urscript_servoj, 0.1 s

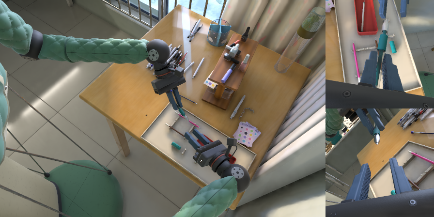R joints 14 21 -28 83 104 -86 113, 624 -41 885, -33 92 -19, 87 22 -43, 32. L joints 2 24 -23 111 56 -71 131, 605 76 904, 18 -68 -71, -97 -25 0, 11. Torso joints 933. Base. Camera 417 -333 1682, 15 46 -87, 96 -28 2
servoj([0.2454, 0.3599, -0.4947, 1.4477, 1.8071, -1.4970, 1.9766]) # right
rq_move(180) # right
servoj([0.0331, 0.4102, -0.3950, 1.9368, 0.9689, -1.2353, 2.2930]) # left
rq_move(230) # left
set_torso([0.933])
set_base([0.000, 0.000, 0.0000])

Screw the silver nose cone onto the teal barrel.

servoj([0.2657, 0.3787, -0.5420, 1.4690, 1.7237, -1.5072, 1.9030]) # right
rq_move(255) # left
set_base([0.000, 0.000, -0.0002])
